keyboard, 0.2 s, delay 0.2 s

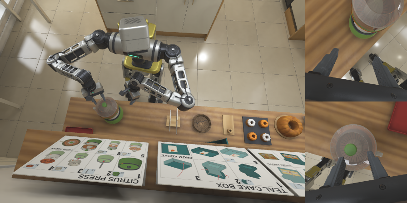R -329 942 321, 13 95 -29, -92 0 -40, 46. L -156 969 348, -34 92 -17, -46 -1 89, 72. Base. Camera 1222, 0 95 32, 100 0 0

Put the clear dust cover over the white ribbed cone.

R> a35 r7 w24 e4
